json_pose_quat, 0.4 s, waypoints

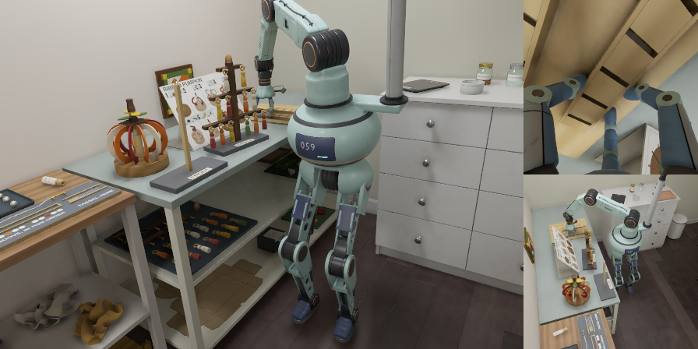R -378 -485 785, 0 0 -100, 99 11 0, 47, tips 0 -43 147, 17 17 143, -24 13 145. Base. Camera 1178 566 1283, -75 -53 -40, -55 83 -7
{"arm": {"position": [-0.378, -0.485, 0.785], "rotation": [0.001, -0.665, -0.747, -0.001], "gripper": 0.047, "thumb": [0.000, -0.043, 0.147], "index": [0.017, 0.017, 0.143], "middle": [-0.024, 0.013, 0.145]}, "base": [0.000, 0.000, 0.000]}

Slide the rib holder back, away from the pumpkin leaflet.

{"arm": {"position": [-0.396, -0.513, 0.787], "rotation": [0.001, -0.612, -0.790, -0.001], "gripper": 0.031, "thumb": [0.000, -0.009, 0.135], "index": [0.016, -0.010, 0.135], "middle": [-0.012, -0.007, 0.135]}}
